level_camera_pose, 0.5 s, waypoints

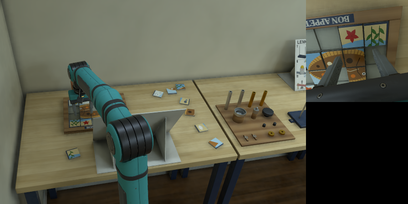R -265 951 1134, 1 100 1, -94 1 -35, 65. Base. Camera 1010, 4 61 79, 100 -7 0
R434738534501600501406501465065 B500500500

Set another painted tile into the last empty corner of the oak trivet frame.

R425737514508600504454508412065
